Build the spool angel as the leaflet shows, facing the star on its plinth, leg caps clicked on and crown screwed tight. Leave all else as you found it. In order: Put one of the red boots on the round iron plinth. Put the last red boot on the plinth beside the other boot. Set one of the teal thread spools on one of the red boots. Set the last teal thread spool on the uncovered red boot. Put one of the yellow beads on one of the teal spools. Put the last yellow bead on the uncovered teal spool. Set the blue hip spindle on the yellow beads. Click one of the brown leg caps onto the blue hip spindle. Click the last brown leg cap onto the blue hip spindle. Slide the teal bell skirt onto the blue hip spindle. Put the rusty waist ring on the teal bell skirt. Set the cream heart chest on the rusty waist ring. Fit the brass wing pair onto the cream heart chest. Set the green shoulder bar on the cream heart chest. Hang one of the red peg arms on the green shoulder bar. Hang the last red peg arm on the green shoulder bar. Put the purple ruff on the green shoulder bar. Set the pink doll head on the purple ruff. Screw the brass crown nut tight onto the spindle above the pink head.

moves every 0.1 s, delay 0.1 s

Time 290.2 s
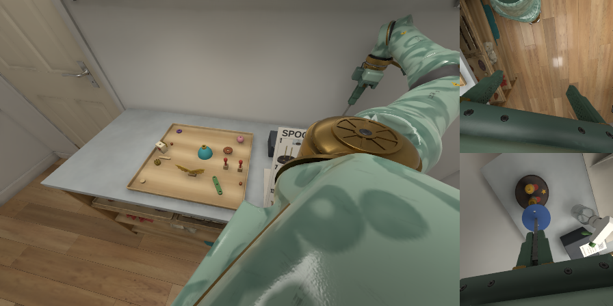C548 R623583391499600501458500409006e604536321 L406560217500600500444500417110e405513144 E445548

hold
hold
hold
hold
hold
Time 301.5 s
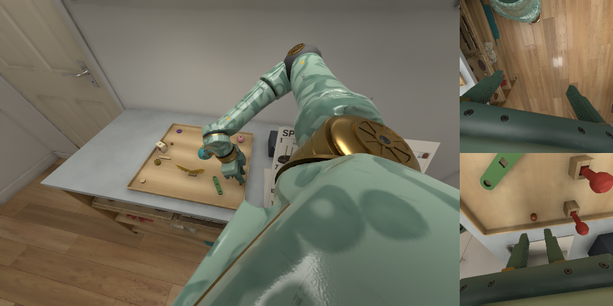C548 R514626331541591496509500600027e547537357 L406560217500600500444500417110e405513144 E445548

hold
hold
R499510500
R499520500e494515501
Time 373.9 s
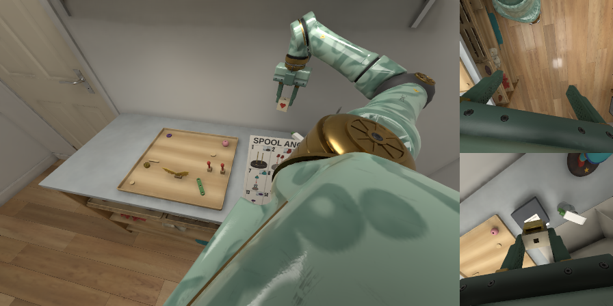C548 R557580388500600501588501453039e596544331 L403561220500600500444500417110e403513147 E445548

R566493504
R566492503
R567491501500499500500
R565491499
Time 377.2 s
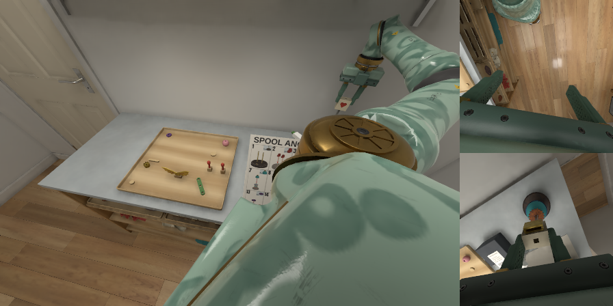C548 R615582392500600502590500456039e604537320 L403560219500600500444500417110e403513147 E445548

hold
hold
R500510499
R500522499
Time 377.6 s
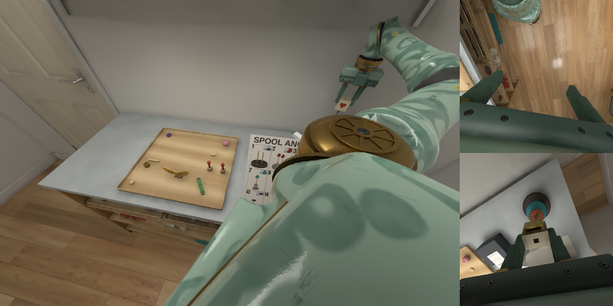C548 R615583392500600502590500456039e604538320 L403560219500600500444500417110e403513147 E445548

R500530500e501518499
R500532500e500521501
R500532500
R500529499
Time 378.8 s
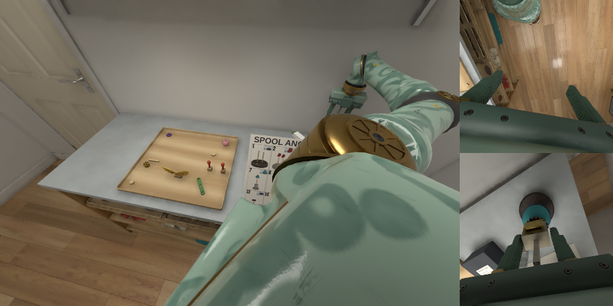C548 R615604392500600501590501456047e604548319 L403559219500600500444500417110e403513146 E445548

hold
R500499500
hold
hold
R500489500
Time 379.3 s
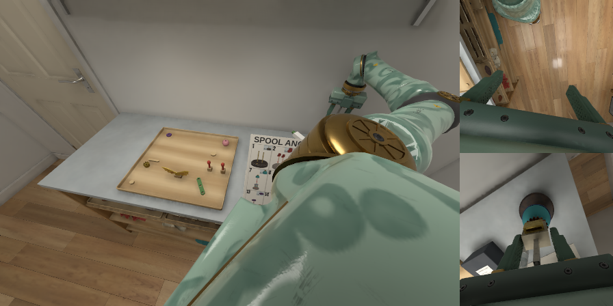C548 R615603392500600501590500456047e604548319 L403559219500600500444500417110e403513147 E445548

R500478500
R500465500
R498457499500499500500e501480501
R489451499500496500500e500479502
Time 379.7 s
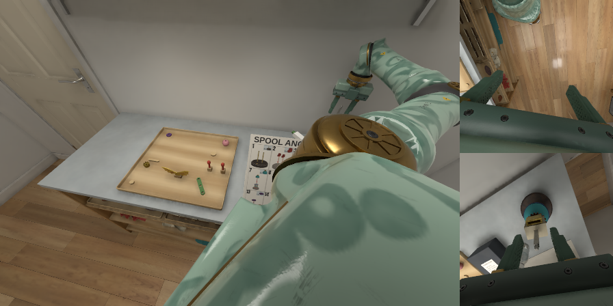C548 R615593392500600501590500456047e605544319 L403560219500600500444500417110e403513147 E445548

R476455499500492500470
R459480498500487500500
R446507498499483500500
R441525497499481500500
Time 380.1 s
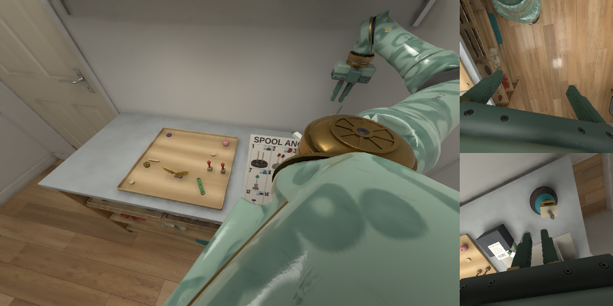C548 R603580391500600502595500469017e605537319 L403560219500600500444500417110e403513147 E445548

R440529496499480501500e497518506
R439529494500480501500
R438527492500480501500
R438525490499480501500
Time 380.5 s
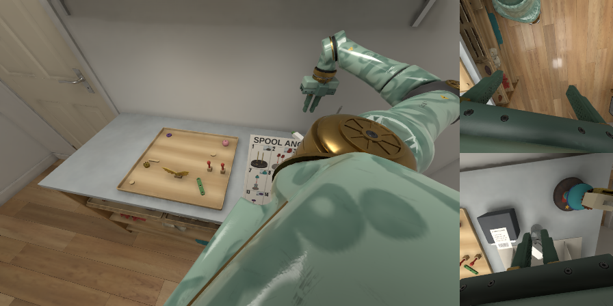C548 R578592389500600501600500496017e604543320 L403560220500600500444500417110e403513147 E445548

R438523488499480501500
R437521485500480501500e488508517 Le500499500
R438519483500481501500e485507519
R438517481500481501500e482503522
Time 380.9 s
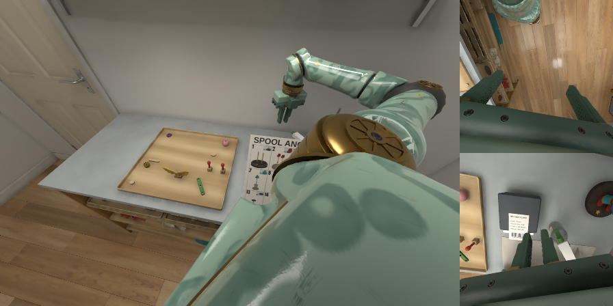C548 R553601384500600501597500524017e600546326 L403560220500600500444500417110e403513147 E445548

R438516480500480501500e478500525
R438514479500480501500
R438514478499481501500
R439514477499481501500
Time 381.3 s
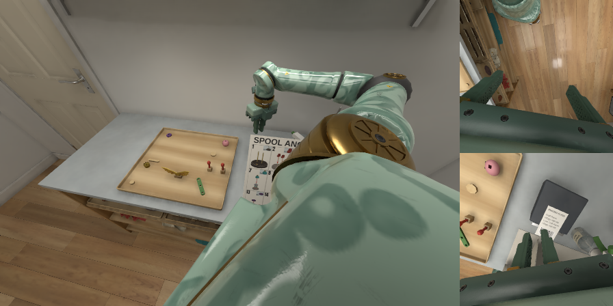C548 R528608375500600501587500550017e591546336 L403560220500600500444500417110e403513147 E445548

R439513477500481501500
R438513477500480501500
R438513477500480501500
R439514476500481501500e443491525
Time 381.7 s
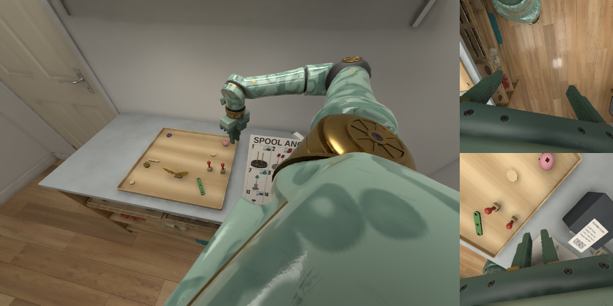C548 R503613366500600500570500572017e574542349 L403560220500600500444500417110e403513147 E445548

R440514476500481501500e439492520
R439513477500481501500e435495516 Le499502500
R439513476500481500500
R439513476500480500500
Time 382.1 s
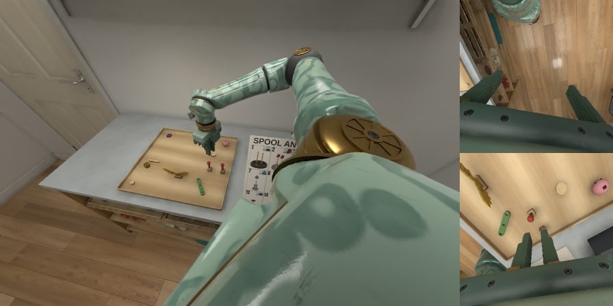C548 R478619356500600500548500588017e549539358 L403561220500600500444500417110e403513147 E445548

R440513477500481501500
R446516478500483501500
R454519482500485501500
R471520489500490501500
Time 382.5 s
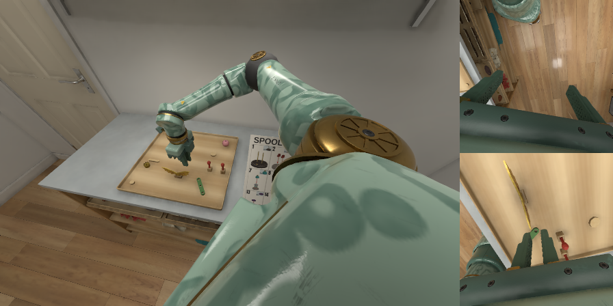C548 R455626346501600500524500597017e523541357 L403560220500600500444500417110e403514147 E445548

R488518496
R498511500
hold
hold
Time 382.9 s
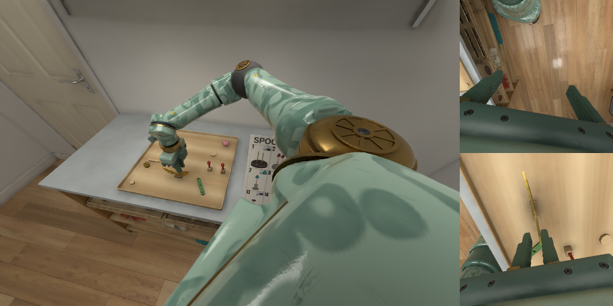C548 R450632344500600500519500598017e514546355 L403560220500600500444500417110e403514147 E445548

hold
R501511501
R503522502
R503526501
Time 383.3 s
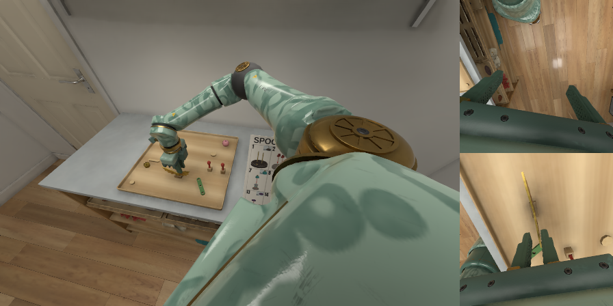C548 R450635345500600500519500598017e514547355 L403560220500600500444500417110e403514147 E445548

R501521500
R500514499
R500509500
R500504500
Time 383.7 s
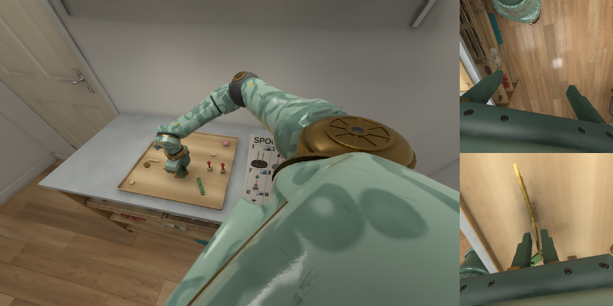C548 R450643345500600500519500598017e513552354 L403560220500600500444500417110e403514147 E445548

hold
hold
R501500500500500500483
hold
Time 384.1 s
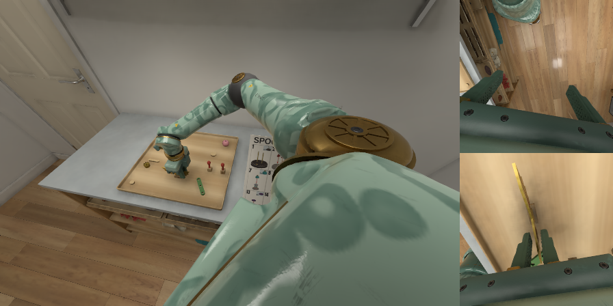C548 R450643345500600500519500598012e513553354 L403560220500600500444500417110e403514147 E445548

hold
hold
R500498500
R500490500
R500481500
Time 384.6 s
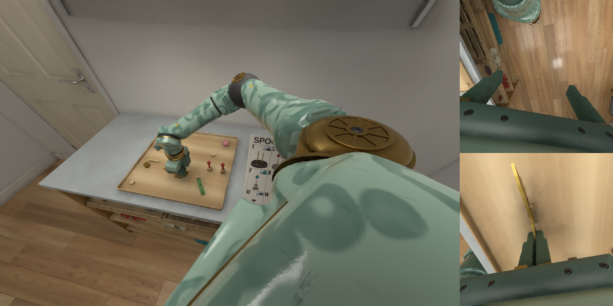C548 R450643345500600500519500598003e513552354 L403560220500600500444500417110e403514147 E445548

R500474499
R500472500
R500480500
hold
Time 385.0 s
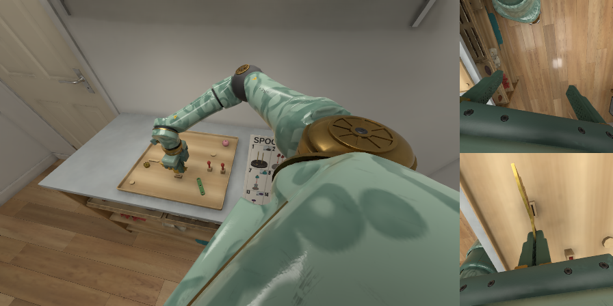C548 R450634345500600500519500598003e515547355 L403560220500600500444500417110e403514147 E445548

hold
hold
R501487500
R503474501
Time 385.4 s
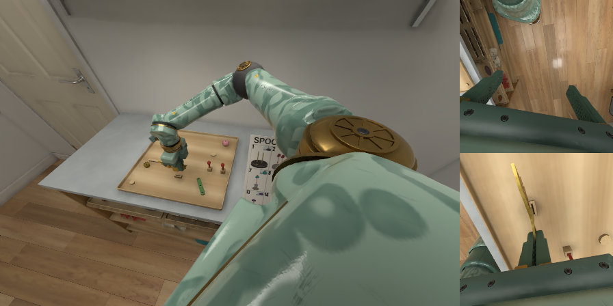C548 R450632345500600500519500598003e515546355 L403560220500600500444500417110e403514147 E445548

R512461505
R525457509500501500500
R538459514499502500500e545476506
R548463518499503499500
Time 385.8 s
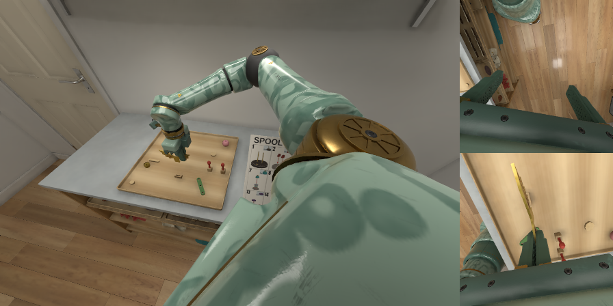C548 R457616348499600500520500598003e523539357 L403560220500600500444500417110e403514147 E445548

R551466520
R552468520500502499500
R552469520500503499500
R554469519500503499500
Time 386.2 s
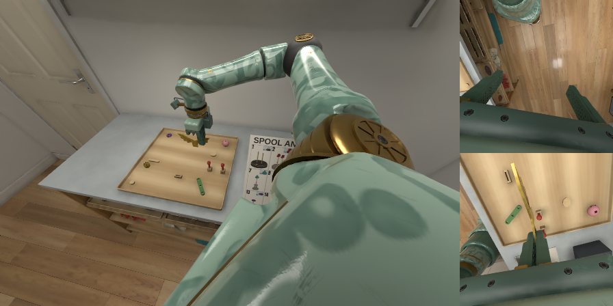C548 R478603356499600500523500597003e546533358 L403560220500600500444500417110e403514147 E445548

R555471518500503499500
R556473517
R558476516500502499500
R559479515500503499500
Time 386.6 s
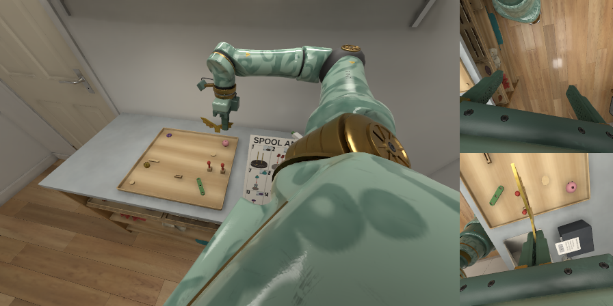C548 R500591364499600500526500597003e569537351 L403560220500600500444501417110e403514147 E445548

R561483513500503499500
R562485512500503499500
R563487510500503499500
R564489509499503499500e533501468
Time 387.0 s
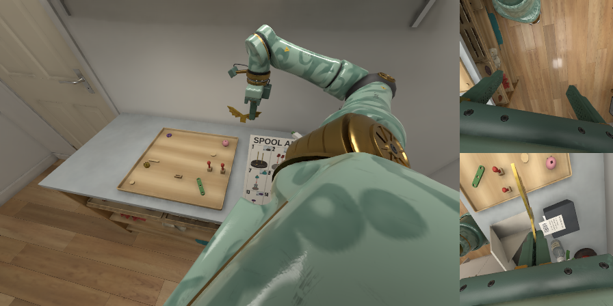C548 R525584369499600500530500595003e587547340 L403560220500600500444500417110e403514147 E445548

R565492508500503499500e534489465
R565493507500503498500e530485464 Le500500500
R565495505e526490464
R565497505500502499500e522493465
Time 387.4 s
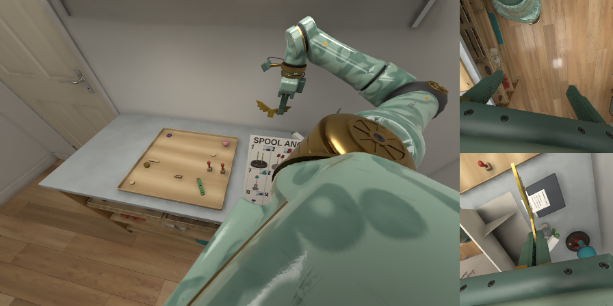C548 R551581373499600499534501594003e600546326 L403560220500600500444500417110e403514147 E445548

R565499504500503499500e518494468
R566499504500503499500e515494470
R566498504501503499500
R566498505
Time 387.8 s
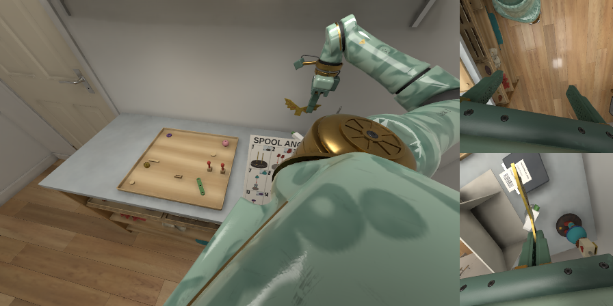C548 R577581374499600499537501593003e608543313 L403560220500600500444500417110e403514147 E445548

R565497508500502499500
R564496511500503499500e501489497
R562491517500503499500e496488509
R558488523501503499500e491485521
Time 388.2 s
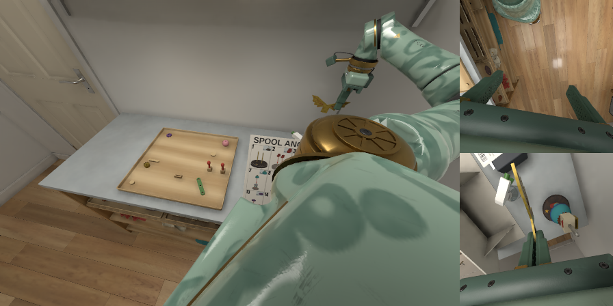C548 R603579378499600499541501591003e610539307 L403560220500600500444500417110e403514147 E445548

R550492531e484486534
R542499536501502499500e476491545
R527517527e481504536
R514535514500501498500
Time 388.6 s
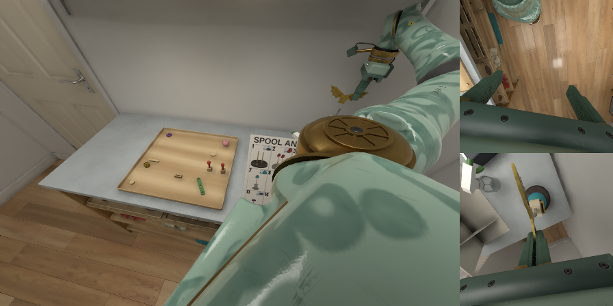C548 R622578391498600499544502590003e604533320 L403560219500600501444500417110e403514147 E445548

R506537504
R502527501
R501514500
hold
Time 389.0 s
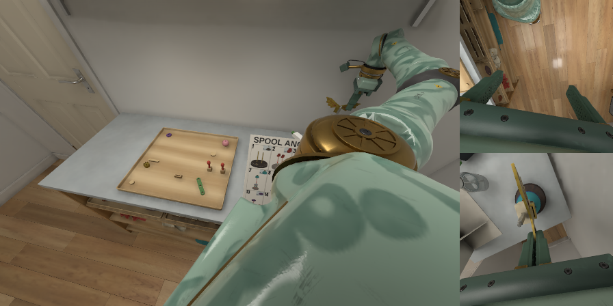C548 R624591393500600499544501590003e601539324 L403560220500600500444500417110e403514147 E445548

hold
R500499499
hold
hold
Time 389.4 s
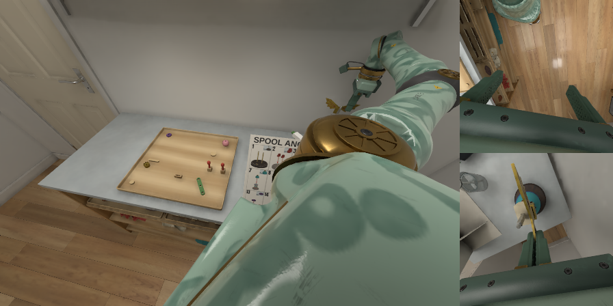C548 R624591393500600499544501590003e601540324 L403560220500600500444500417110e403514147 E445548

hold
R500501500
R501503499
R501504499
R501504499
R501504499
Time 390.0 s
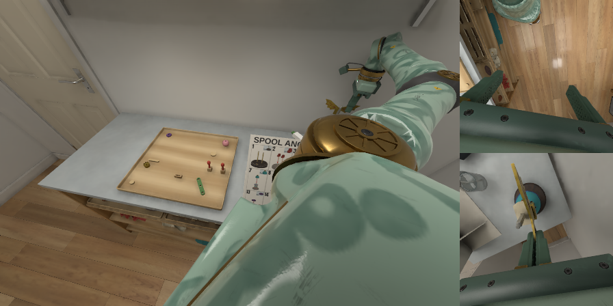C548 R624592393500600499544501590003e602541324 L403560220500600500444500417110e403514147 E445548

R501504499
R500504500
R500504500
R500500500
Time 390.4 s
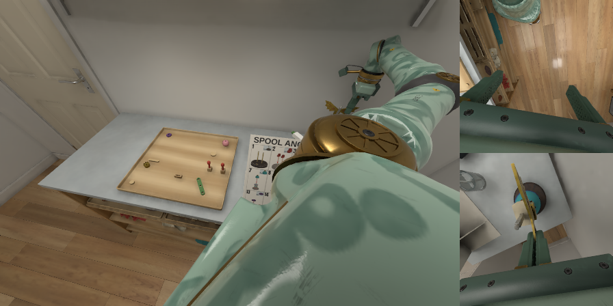C548 R625594393500600499544501590003e602541324 L403560220500600500444500417110e403514147 E445548

hold
hold
hold
hold
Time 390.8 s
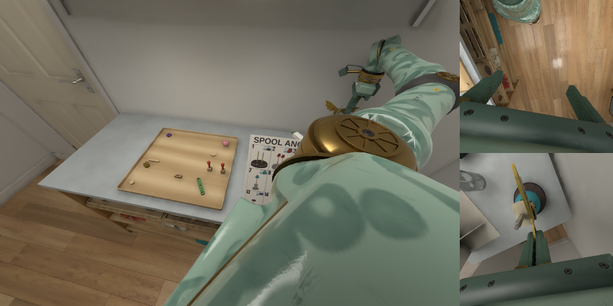C548 R625594392500600499544501590003e602541324 L403560219500600500444500417110e403514147 E445548

hold
R499494500
R499490500
R499491500
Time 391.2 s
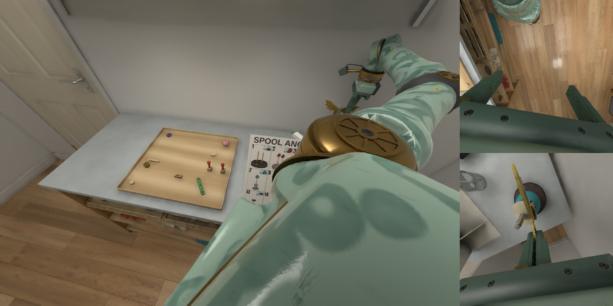C548 R624593392500600499544501590003e602541324 L403560219500600500444500417110e403514147 E445548

hold
R500499500
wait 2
R500501499
R501503500
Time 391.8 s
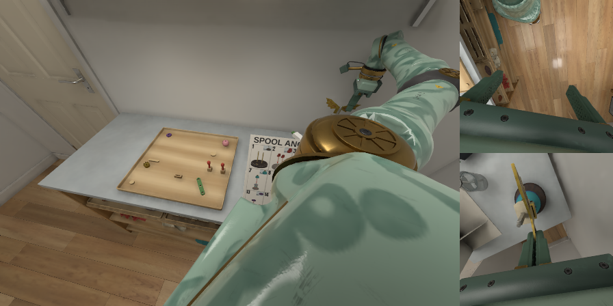C548 R624591393500600499544501590003e602540324 L403560219500600500444500417110e403514147 E445548

R501505500
R500505501
R500505500
R500504500
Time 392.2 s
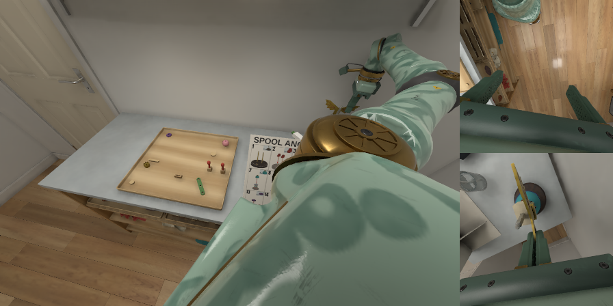C548 R625593393500600499544501590003e602540324 L403560219500600500444500417110e403514147 E445548

R501504499
R501504499
hold
R500501500
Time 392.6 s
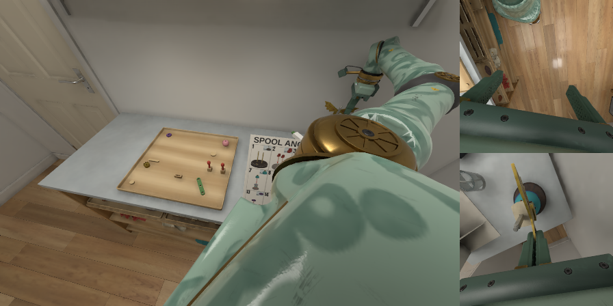C548 R625595393500600499544501590003e602541324 L403560220500600500444500417110e403514147 E445548

hold
hold
R500504500
R499508500
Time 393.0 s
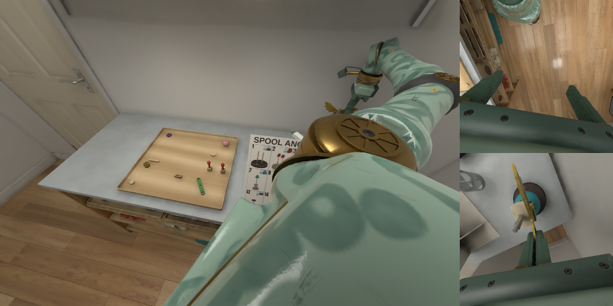C548 R625595393500600499544501590003e602542324 L403560220500600500444500417110e403514147 E445548

R499509500
R500506499
R501503499
R500501500500500500511
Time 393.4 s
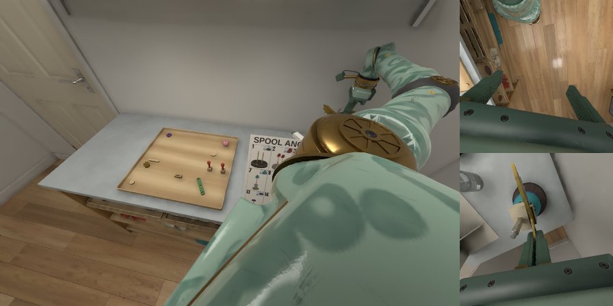C548 R625599393500600499544501590003e602543324 L403560219500600500444500417110e403514147 E445548

R500500500
hold
hold
hold
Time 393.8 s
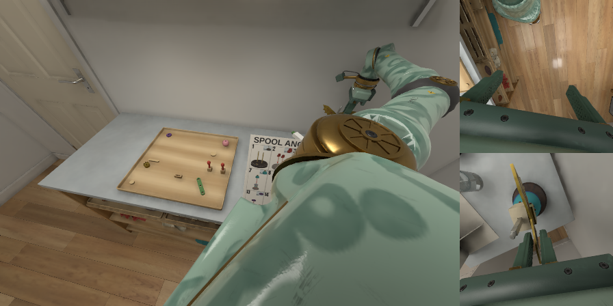C548 R625599393500600499544501590014e602543324 L403560219500600500444500417110e403514147 E445548

hold
R500482500
R500464500
R498454500e498479500
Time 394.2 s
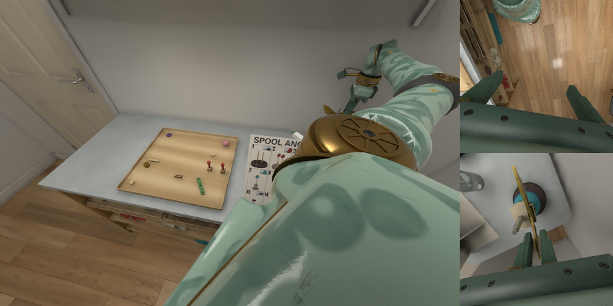C548 R625594393500600499544501590014e602542324 L403560219500600500444500417110e403514147 E445548

R493456499500499500540e499481500
R473469499500497500540e504488492
R457484498500494500540e508495487
R465494498500495500540
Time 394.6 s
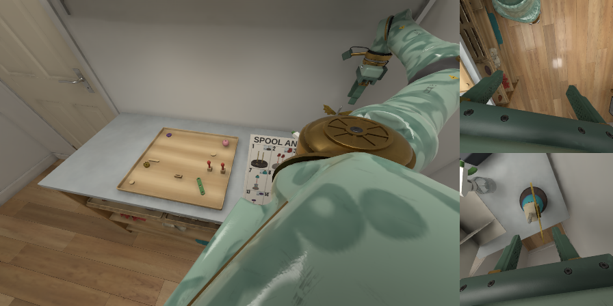C548 R618579392500600500541500591055e602534323 L403560219500600500444500417110e403513147 E445548

R485498498500498501537
hold
hold
hold
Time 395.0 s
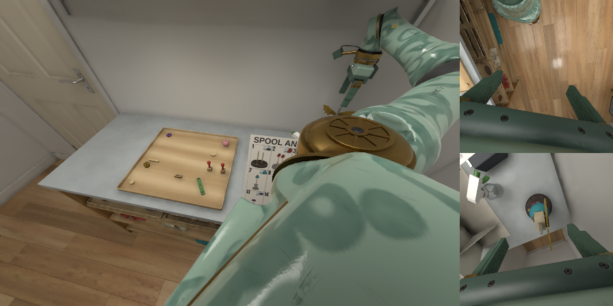C548 R612579392500600500538500592102e604534320 L403560219500600500444500417110e403514147 E445548

hold
hold
hold
R500500500e500507501
Re499514504
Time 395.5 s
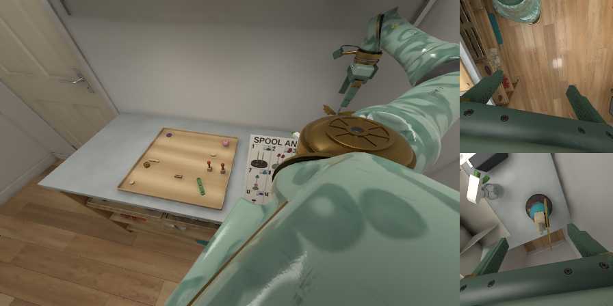C548 R612579392500600500538501592102e604534320 L403560219500600500444500417110e403514147 E445548

Re499515503
Re498515505
hold
hold
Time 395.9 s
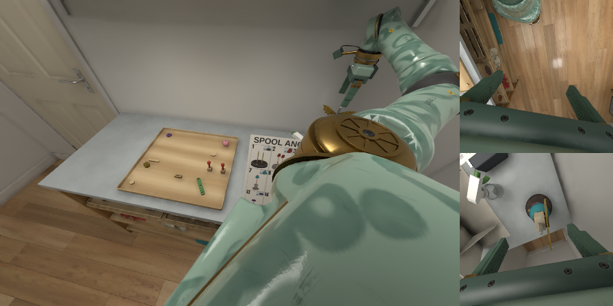C548 R611579392499600500538500592102e603540322 L403560219500600500444500417110e403513147 E445548

hold
R497500500
R485504499500498500500
R471509498500496499500e503503496
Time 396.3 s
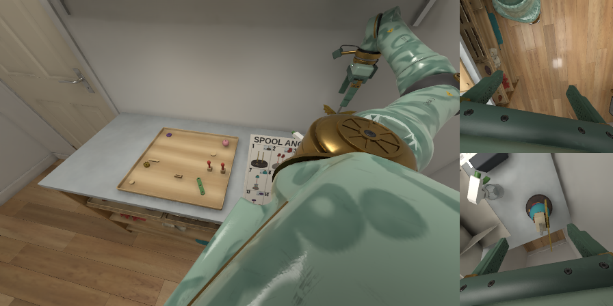C548 R610579392500600500538500592102e603541322 L403560219500600500444500417110e403513147 E445548

R455513498500493499500e503499496
R443516497500492500500e501502499
R437518495500492501500
R436519495500491501500
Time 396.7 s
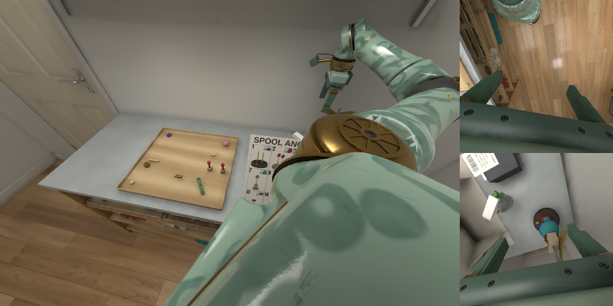C548 R591585391501600500529500596102e604542320 L403560220500600500444500417110e403514147 E445548

R435519495500491501500
R434519495499491501500e488511518
R434520494499491501500e485511520 Le500500500
R434520494500491501500e482508522
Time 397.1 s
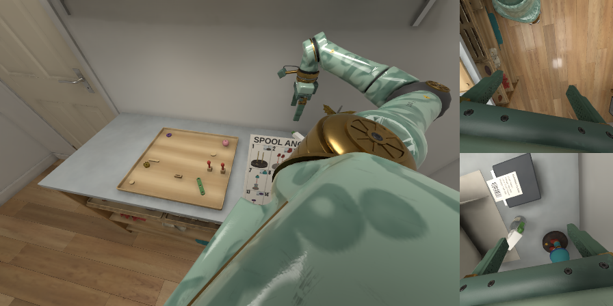C548 R564592388501600499517500599102e601546325 L403560219500600500444500417110e403513147 E445548

R434519493500491501500e480501524
R435520491500491501500e477500525
R436520488500490501500
R437519484500490501500
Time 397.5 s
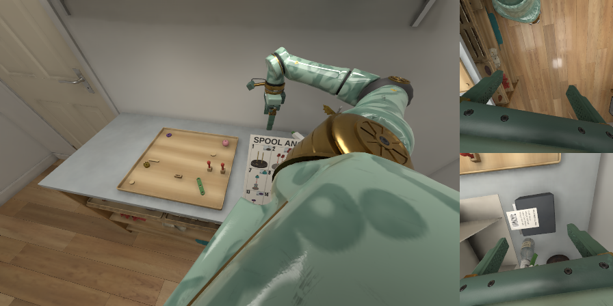C548 R537601385501600499504501600102e592548335 L403560220500600500444500417110e403514147 E445548

R439520478500491501500
R441520473500491501500
R443519468500490501500
R446519464500490501500
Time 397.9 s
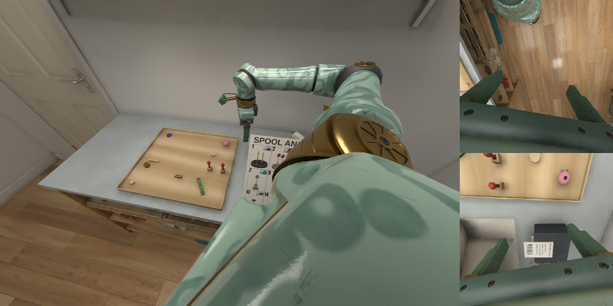C548 R513610375501600500490501600102e580543346 L403560220500600500444500417110e403514147 E445548

R449518459500491501500
R451518456500491501500
R452518455500491501500e451493517
R453518454500491502500e446495514
